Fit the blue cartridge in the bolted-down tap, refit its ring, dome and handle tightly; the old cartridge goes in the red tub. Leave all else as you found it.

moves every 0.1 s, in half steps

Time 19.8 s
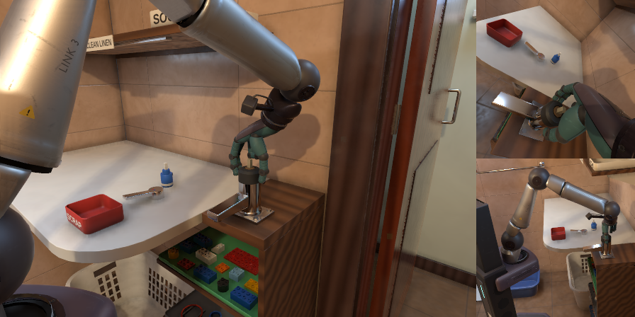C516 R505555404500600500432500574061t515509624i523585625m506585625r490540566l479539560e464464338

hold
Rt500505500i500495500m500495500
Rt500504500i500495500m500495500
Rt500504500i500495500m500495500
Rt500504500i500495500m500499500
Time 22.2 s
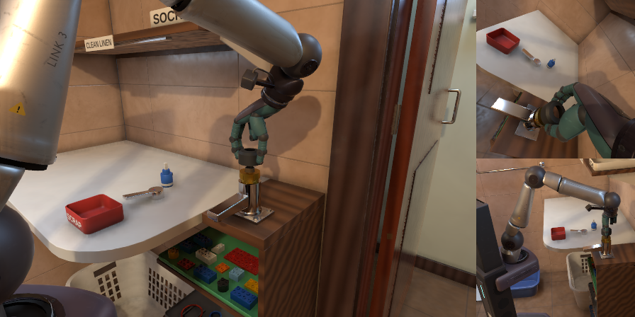C516 R505543405500600500432500574045t515517624i524577625m506577625r490542556l478542551e462462336

R498452496
R497470499
hold
hold
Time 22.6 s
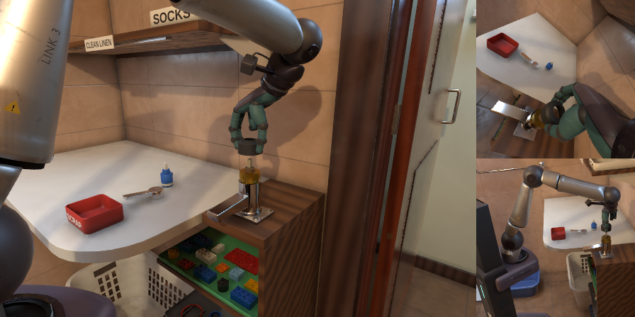C516 R505538405500600500432500574045t515517624i524577625m506577625r490542556l478542551e461461334

hold
hold
R474500500500508500500
R448504505500514500500
R416520508500522500500
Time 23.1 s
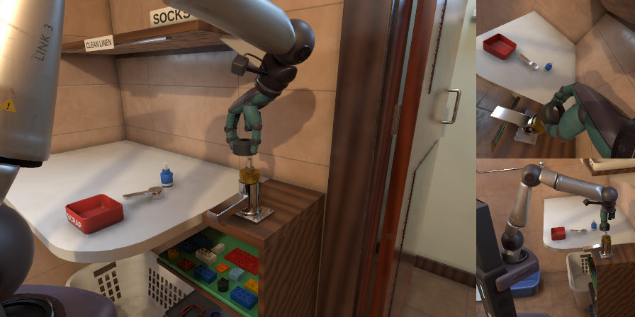C516 R501538405500600500436500577045t515517624i524577625m506577625r490542556l478542551e458460333

R398542511500526500500
R393564509500530500500
R393578509500530500500
R396586510500528500500
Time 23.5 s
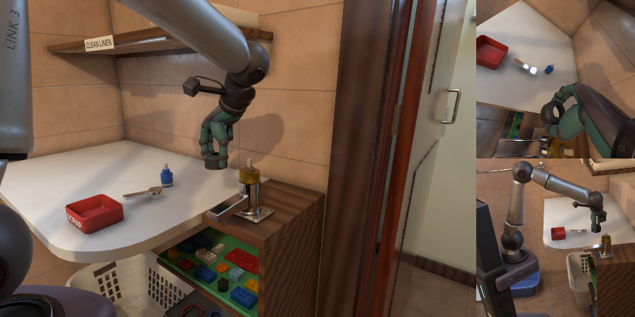C516 R484549407500600500449500586045t515517624i524577625m506577625r490542556l478542551e449457328

R397590510500528500500
R397590510500528500500
R399590509502528499500
R404586509502526499500e494502507
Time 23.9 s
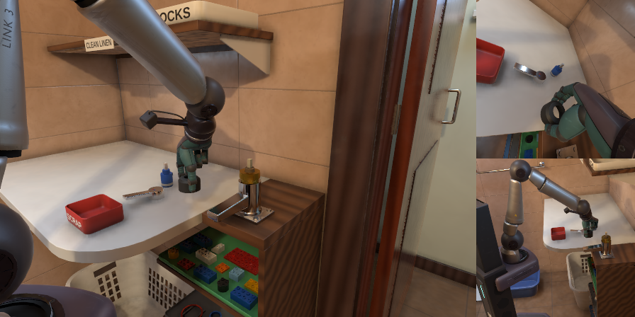C516 R467564410500600500463500593045t515517624i524577625m506577625r490542556l478542551e445456328

R412580508502524499500e503504516
R439568505500518500500t505539487r500501499e510508522
R463554501
R486536497
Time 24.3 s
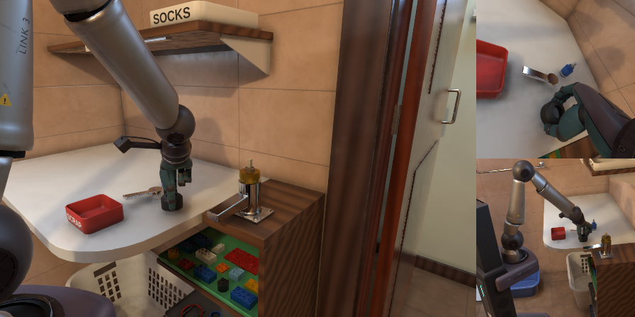C516 R457575411500600499472501596045t517517624i524577625m506577625r490543556l478542551e446457331

hold
hold
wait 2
Rt501521495i499489498m500490497
Rt500499500i500499500m500499500
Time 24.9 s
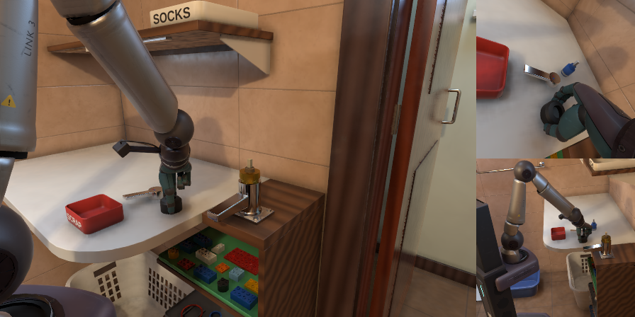C516 R457576411500600500472500596046t517516624i524577625m506577625r490543555l478542551e447457332

Rt500498500i500502500m500502500
Rt500497500i500505500m500504500
Rt500494500i500507500m500507500r500499502l500499501
R500500500t499495500m500506500r500498506l501498505
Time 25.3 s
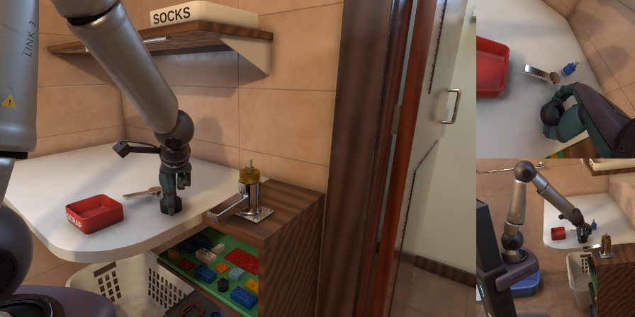C516 R457576410500600500472500596056t517511625i524583625m506582625r490542556l478542551e447457332

Rt499498500i499500500m500501500r500499504l500498504
Rt499502500i500498500r500497504l501498506
R499484498t499499500i500501500m500501500r500499505
R499460498l501499504
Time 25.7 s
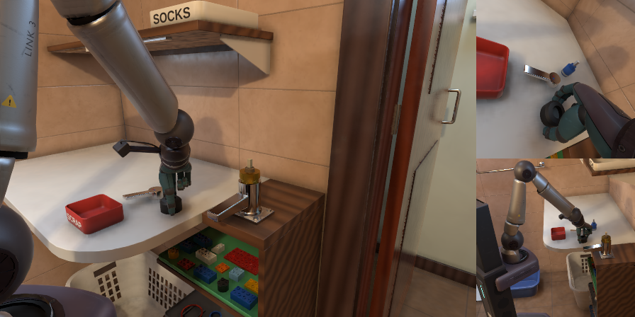C516 R457575411500600500472500596058t516510625i524583625m506583625r490540563l479539558e447457332

R510436498500502500500t499501500i499500500m501500500
R524422496500504500500i500498500m500499500r500500502
R553420492500510500500
R584424488500516500500t500501500r500500501
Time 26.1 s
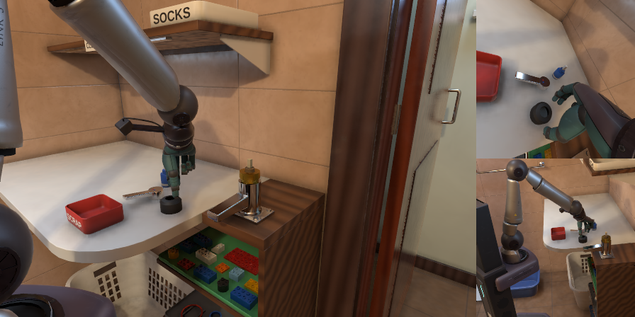C516 R461563410500600500475500597056t515511625i524582625m506583625r490540566l479539559e442455325

R611426485500520500500
R623430482500522500500
R627430482500524500500
R629432481500524500500
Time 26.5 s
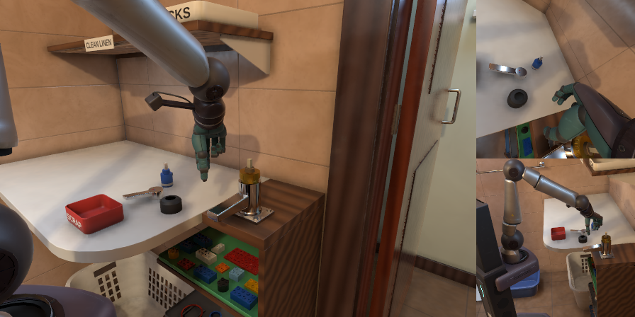C516 R481552408500600500487500599056t515511625i524582625m506583625r490540566l479539559e441454322

R630438483500524500500
R629452481500524500500
R613478484500522500500
R584510488499516498500e534510522
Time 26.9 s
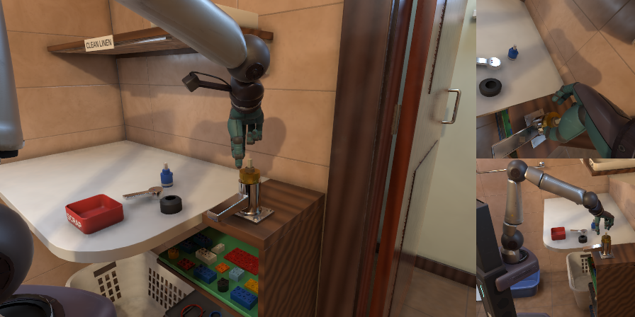C516 R501545405499600500500500600056t515511625i524582625m506583625r490540566l479539559e444455325

R551536491
R523548497
R507544497500502500500
R501528497
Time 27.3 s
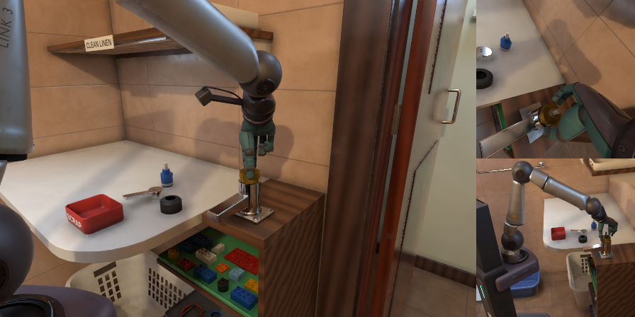C516 R505552405500600499503501600056t515511625i524582625m506583625r490540566l479539559e449457328

R499514498
hold
Rt500504500i500495500m500495500
hold
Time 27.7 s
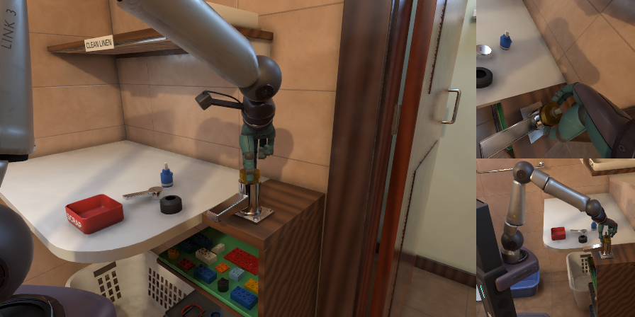C516 R505553405500600499503501600053t515513625i524580625m506581625r490540566l479539559e450457329

R499498498t500504500i500495500m500495500
Rt500504500i500495500m500495500
Rt500504500i500495500m500495500
Rt500504500i500495500m500495500
Rt500500499i499500500m500499500
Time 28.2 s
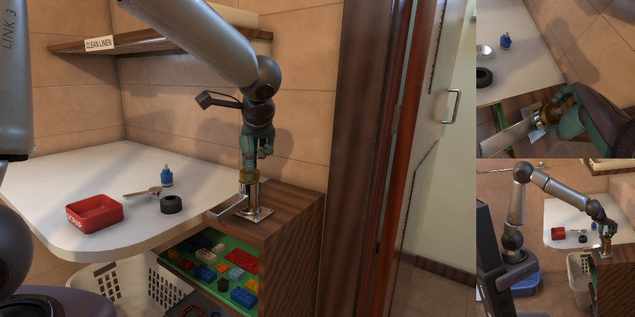C516 R505553405500600500503501600042t515518624i524575625m506574625r490540566l479539559e450457329

Rt501517496i499491498m500492497r500500499l500500499
Rt503535489i498483496m500484494r500500497l500500498
Rt505547481i498475493m499477491l501500497
Rr500500497
Rt506546481i497474492m499476491r500500497l501501497
Rr500500497
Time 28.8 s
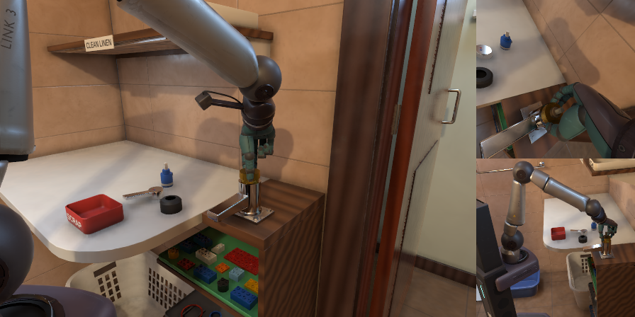C516 R505553405500600500503500600038t515520624i525573625m505573625r490540562l479539556e450457329

Rt506546480r500500497l500500498
Rr500500497l500500498
hold
R499498498502496499500
R499498498502470499500r499501498l500501498
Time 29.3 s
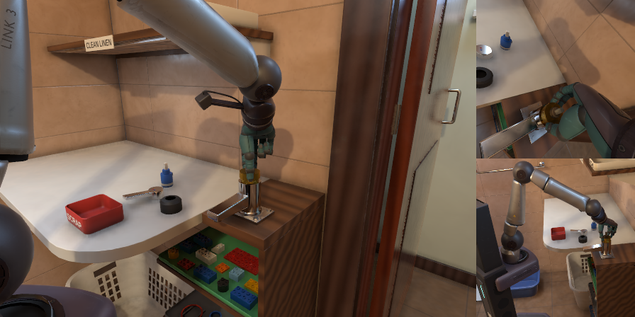C516 R505553405500600500503500600038t515520624i525573625m505573625r491540558l479540553e450457329

R499498498500442500500
R499498498500418500500
R499498498500410500500r500502499l500501499
R499498498501406502500
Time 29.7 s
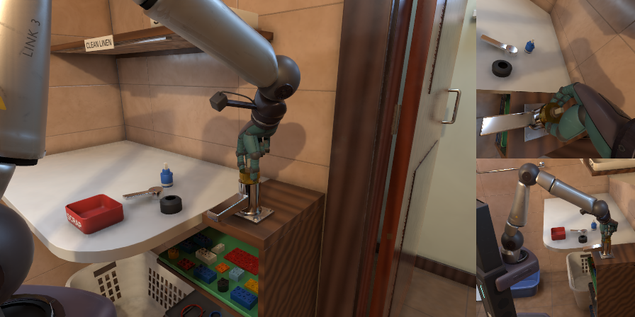C516 R505553405501600499466501594038t516520624i525573625m505573625r490541557l478541551e457460333

R499498498501410502500
R501498497501434502500
hold
hold
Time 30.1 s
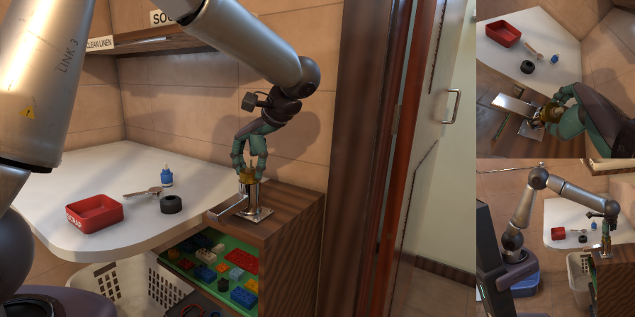C516 R505553405500600500432500573038t516520624i525573625m505572625r490542556l478541551e464465338

hold
hold
Rt502536488i497480495m501482494r500501500
Rt500513498i499493499m501494499
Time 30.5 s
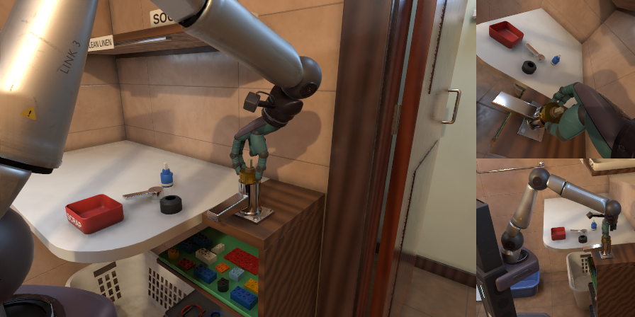C516 R505553405500600500431500572038t516520624i525573625m505573625r490542556l478541551e465465338

Rt500499500i500501500m500501500r500499500
Rt500497500i500503500m499503500r500499500
Rt500496500i500505500m499505500
Rt500493500i499507500m500507500r500499504l500500503
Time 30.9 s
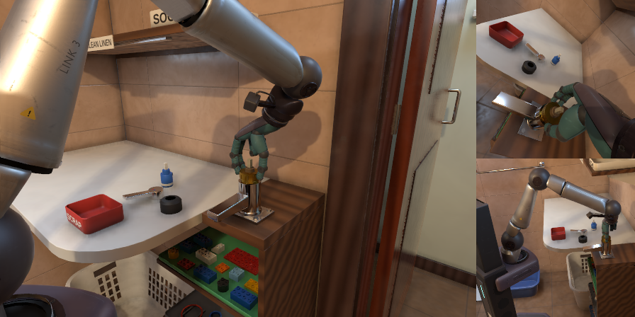C516 R506553405500600500431500572046t516516624i525578625m504577626r490542556l478541551e465465338

Rt499496500i499505500m501505500l500499503
Rt499499500i499500500m502501500r500499507l501498506
R496500502t499496500i499503500m502504500l500499504
R487500510r500500504l500500503
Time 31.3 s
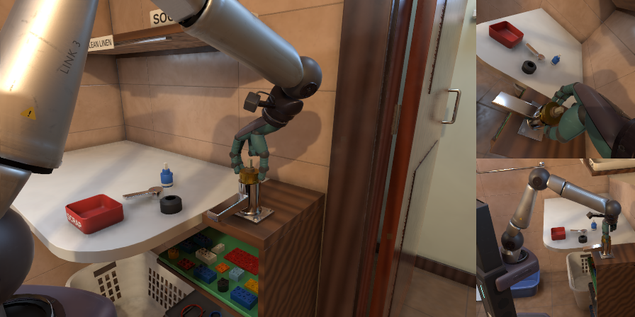C516 R505553405500600500431500572055t515512624i524582626m506582626r490540563l478540557e465465338

R481502521l500500502e499500503
R486500539r500500502e507508512
R496500552
R489498559t499504500l500500501
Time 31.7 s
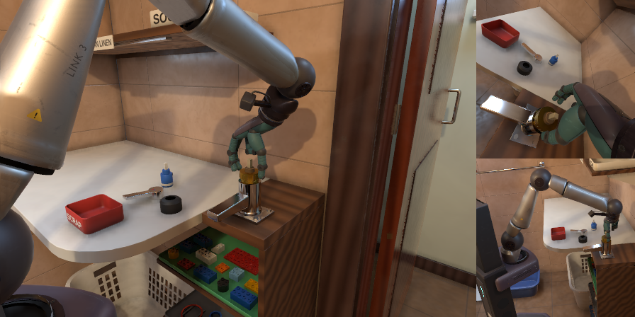C516 R504554411500600500431500572067t516502624i524584626m507584626r490540565l478539558e465466340

R470498557t499508501
R445498535t500510501
R433498507t504512501
R439498474t509511501
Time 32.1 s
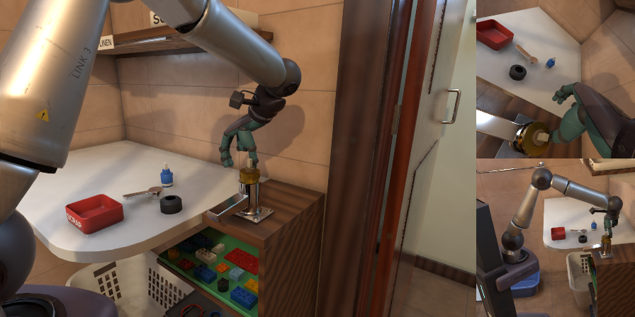C516 R497553417500600500430500571057t504512624i524584626m507584626r490540566l478540559e464466342

R455498447t514507501
R491500434t515499501
R523500438t511493501
R551500461t506490501
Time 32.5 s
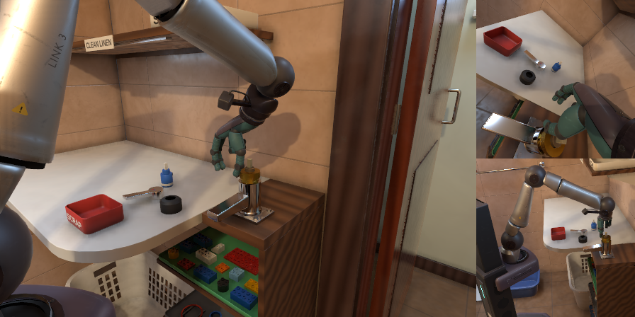C516 R495553408500600500430500572049t523521624i524584626m507584626r490540566l478540559e460462337

R562502488t500487501
R558500523t495487500
R542500547t489489500e536528532
R510498559t487497500e522522530
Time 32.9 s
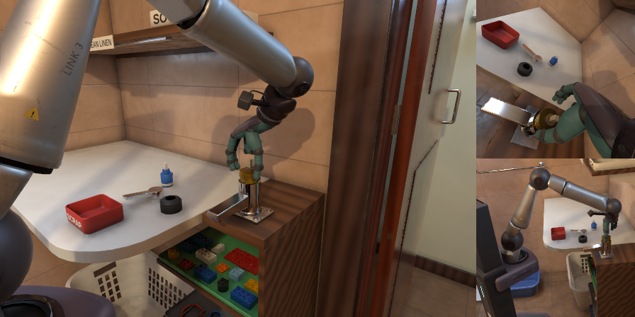C516 R504553410500600500431500573071t525498624i524584626m507584626r490540566l478540559e464465340

R477498558t487505500e505512522
R449498537t490510500
R432498510t497513500
R437498475t504512500
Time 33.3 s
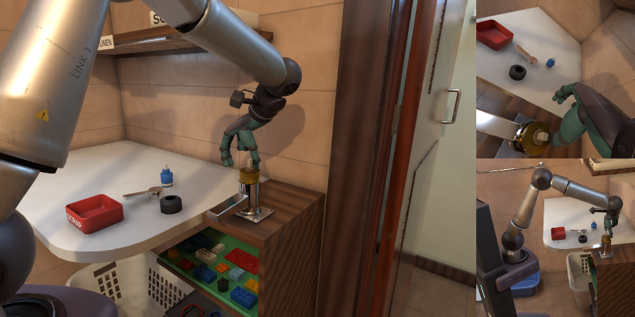C516 R497553417500600500430500572062t501507622i524584626m507584626r490540566l478540559e464466342

R455496447t511510501
R489498435t516503502
R522500436t516494502
R552502460t511489502
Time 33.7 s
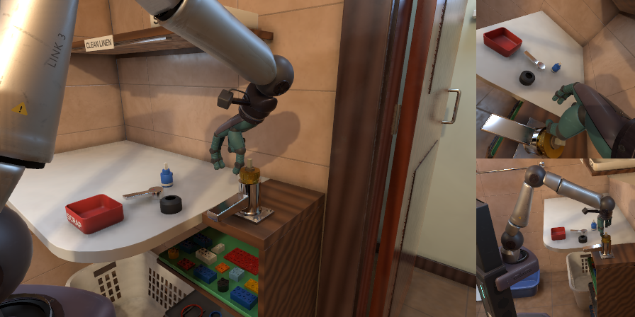C516 R494552408500600500430500572045t520524623i524584626m507584626r490540566l478540559e459462337

R566502487t505484502
R562502521t497483501
R544502546t494485500
R510500559t489493500
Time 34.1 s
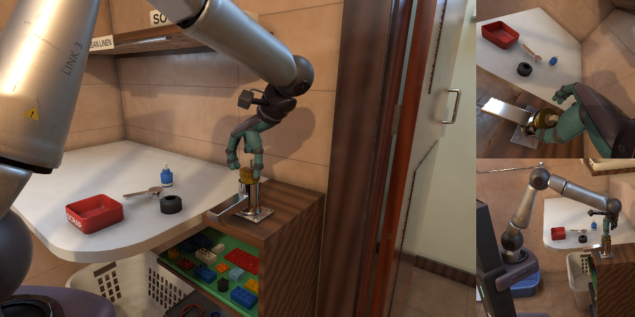C516 R504553410500600500431500573070t528499624i524584626m507584626r490540566l478540559e464465340

R477498558t490502501
R447498538t489508501e486494502
R429498513t491513500
R433498477t500516500
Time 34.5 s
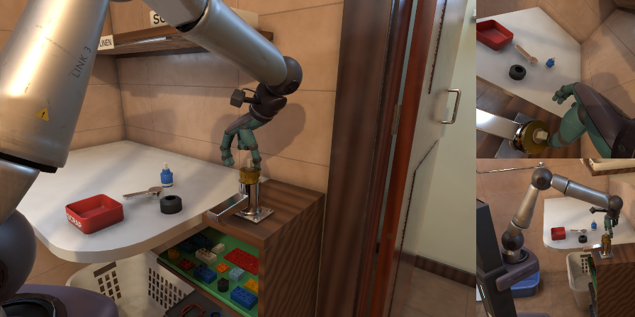C516 R498553417500600500430500572067t501502622i524584626m507585626r490540566l478540559e464466342

R454498448t509515501
R488500433t516507502
R522500434t517498502
R552502458t514490502
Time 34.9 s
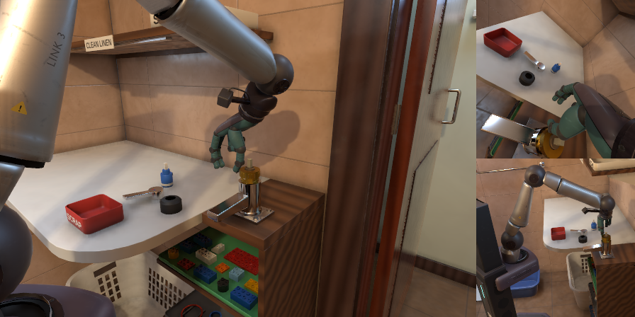C516 R494552408500600500430500571042t517527622i524584626m507585626r490540566l478540559e459462337

R566504487t508483502
R563504519t500479502
R546504546t495480501
R513500560t489488501
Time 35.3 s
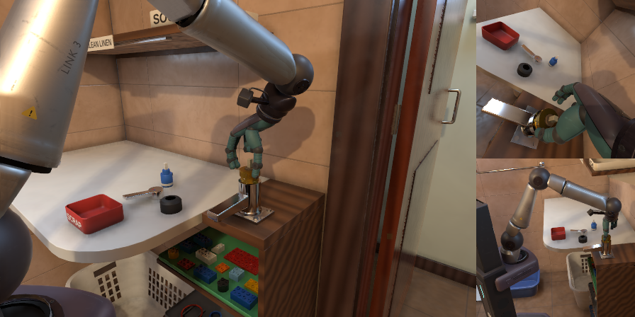C516 R504552410500600499431500573070t530499623i524584626m507585626r490540566l478540559e464465340

R478500560t488499501
R447500538t487506501
R431498512t488514500
R434498478t498516500e469474468
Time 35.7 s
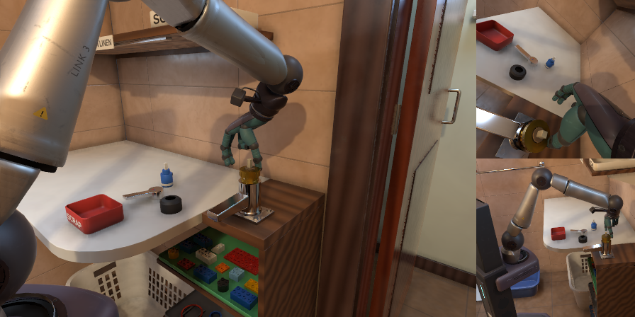C516 R498552417500600500430500572068t501501622i524584626m507585626r490540566l478540559e463466343

R452498449t509515501
R488498433t516509502
R520500435t518499503
R551502456t516489503
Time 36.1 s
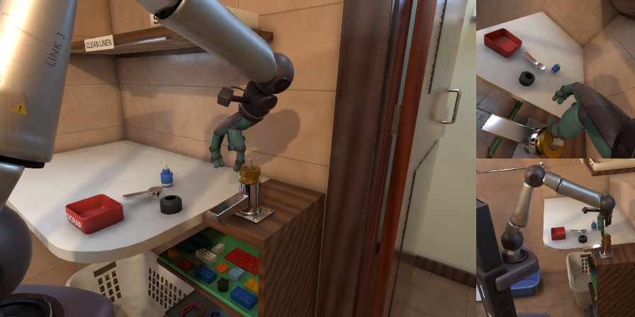C516 R494551408500600500430500571043t517526622i524584626m507585626r490540566l478540559e459462337

R567504480t509483502
R567504488t500480501
R555502485t495485500
R530498485t494493500
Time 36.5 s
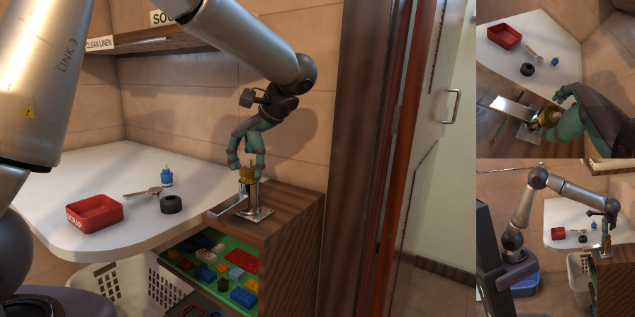C516 R504552406500600500431500572064t523505624i524584626m507585626r490540566l478540559e464464338

Rt493500501
Rt493504501
Rt495506501
Rt498504500
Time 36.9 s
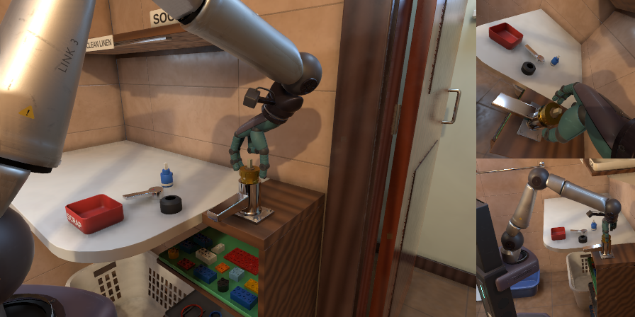C516 R505552405500600500431500572061t516508625i524584626m507585626r490540566l478540559e464464338

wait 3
R497500499t499504500i500495500m500495500
hold
Rm500495500
Rt500504500i500495500m500494500
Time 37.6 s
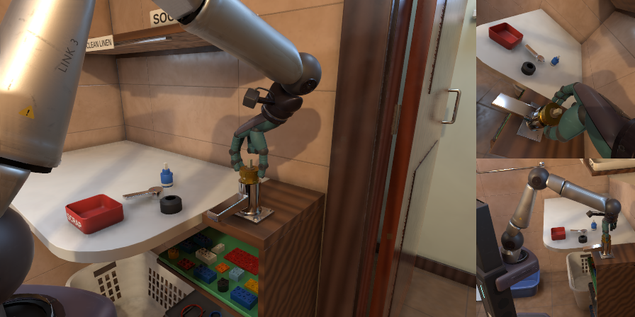C516 R505552405500600500431500572052t515513625i524580626m507580626r490540566l478540559e464464338

Rt500504500i500495500m500494500
Rt500504500i500495500m500494500
Rt500504500i500494500m500494500
Rt500500499i500494500m500494500
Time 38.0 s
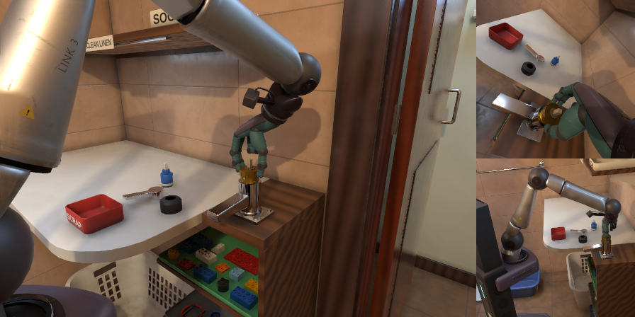C516 R505552405500600500431500572043t515516625i524574626m507573626r490540566l478540559e464464338

Rt500501499i500499499m500498499
Rt501510499i499496499m500496498r500500499
Rt501519497i499493498m499493497r500500497l501500498
R500498496t502524495i499490498m499490496
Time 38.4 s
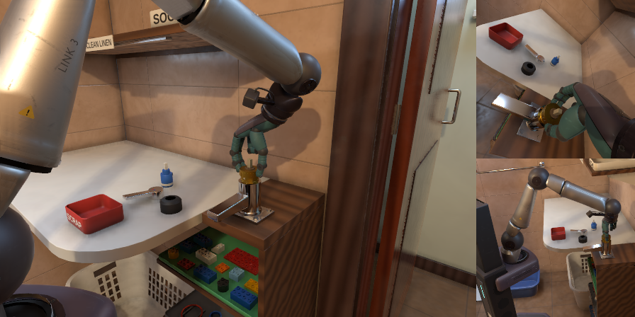C516 R505552405500600500431500572040t515518624i524573625m506573625r490540564l479540558e464464338

Rt501522496m500489497r500500497l501501497
Ri499488498m500488497r500500497
Rl500500498
Rr500500497l500500498
hold
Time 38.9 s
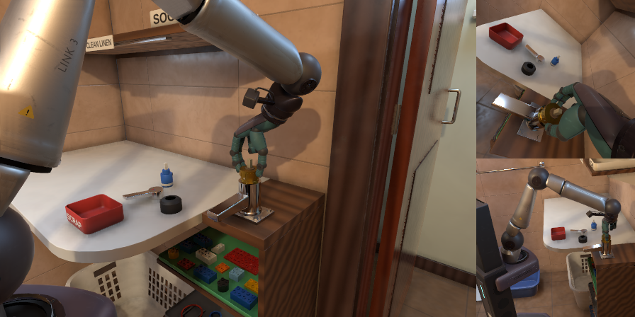C516 R505552405500600500431500572040t515518624i524573625m506573626r490540560l479540555e464464338

Rt502522495m500488496r500501497l500501498
R499498498500498500500
R499498498500486500500
R499496498500472500500r499501498l500501498
R501494497500462500500
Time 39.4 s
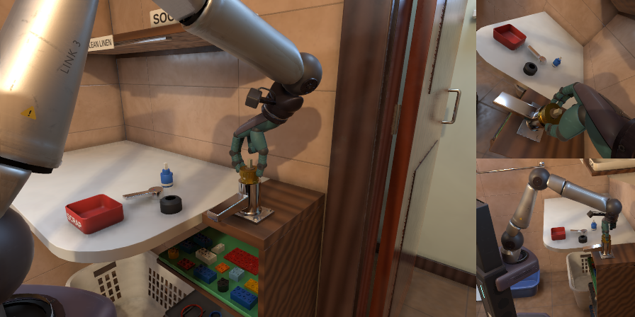C516 R505552405500600500426500568040t515518624i524573625m506573626r490541557l478541553e465465339

R499488498500460500500
R499466498500470500500
R499442498
R499430498e494490485
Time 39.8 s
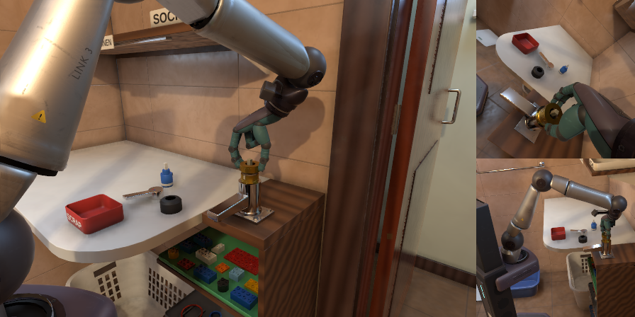C516 R505547405500600500415500553040t515518624i524573625m506572626r490542556l478542551e467467340

R499432498
R499452498
hold
hold
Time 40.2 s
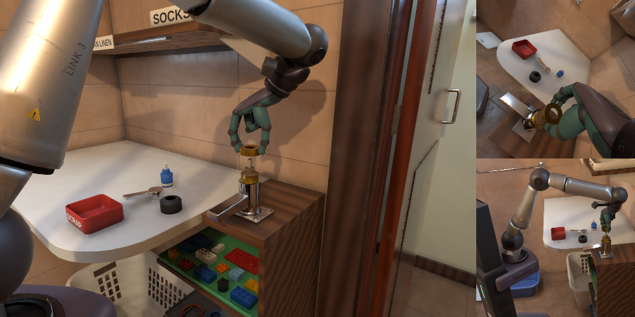C516 R505539405500600500415500553040t515518624i524573625m506572626r490542556l478542551e466465339

hold
hold
R481498512500508500500
R460500528500516500500
R436512549500528500500
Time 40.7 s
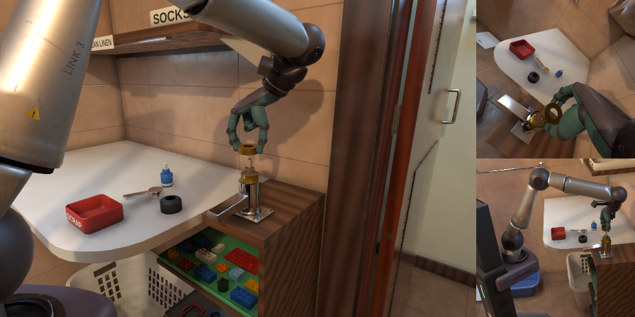C516 R503539407500600500417500556040t515518624i524573625m506572626r490542556l478542551e465465338

R421528560500534500500
R422554562502536499500
R427576558502534499500
R432590554502532499500
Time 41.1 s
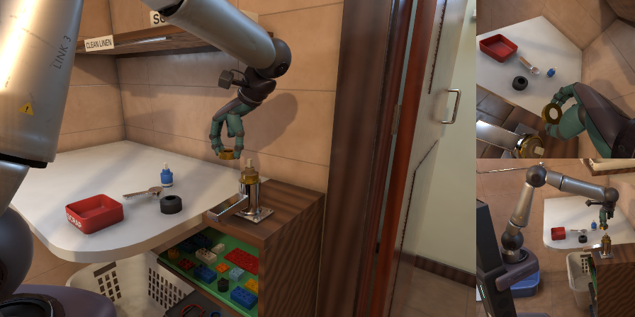C516 R491546417500600500429500570040t515518624i524573625m506572626r490542556l478542551e458463339

R435596550500532500500
R435598550500532500500e491510526
R436596548500530500500
R439592546502528499500
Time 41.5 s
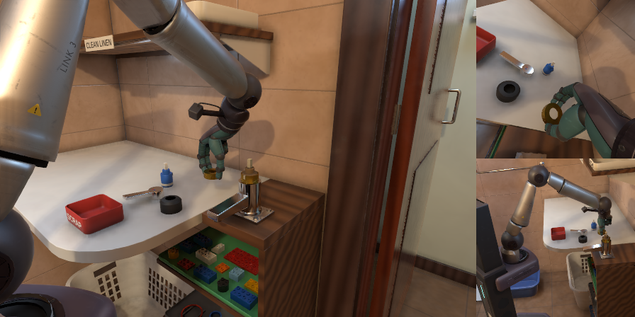C516 R481562425500600499442500582040t515518624i524573625m506572626r490542556l478542551e457464344

R448584540502526499500
R462570527
R480554513
R492532506502504499500
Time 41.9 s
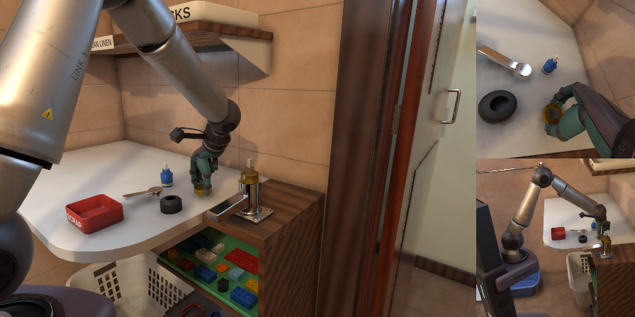C516 R474575431500600500452500588040t515518624i524573625m506572626r490542556l478542551e456467349

R498516501
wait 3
Rt501511498i499494499m500494498r500501500
Rt500500501i500499500m500499500r500500499
Rt500498500i500502500m500502500r500499500
